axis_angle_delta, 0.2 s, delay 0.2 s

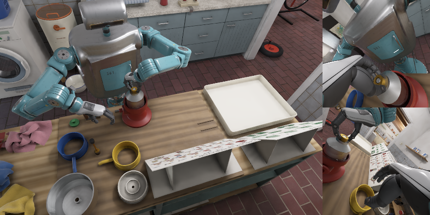R 497 -201 1055, 10 14 -99, 57 81 17, 58, tips 15 11 124, 24 83 125, 6 84 126. L 380 7 1053, 0 0 -100, 89 46 0, 29, tips 16 -22 125, 24 -67 126, 6 -66 125. Base. Camera 1018 -246 1767, -51 35 -79, 52 85 4

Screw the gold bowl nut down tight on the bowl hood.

right position: 0.0 0.0 0.0; gripper: 5.9; thumb: 0.0 0.0 0.0; index: 0.0 0.0 0.0; middle: 0.0 0.0 0.0
left position: 0.0 0.0 -0.1; rotation: 0.01 0.02 1.00 5.0; gripper: 1.3; thumb: 0.1 -1.6 -0.4; index: -0.1 0.7 -0.2; middle: 0.0 0.5 -0.2
base: 0.0 0.0 0.0
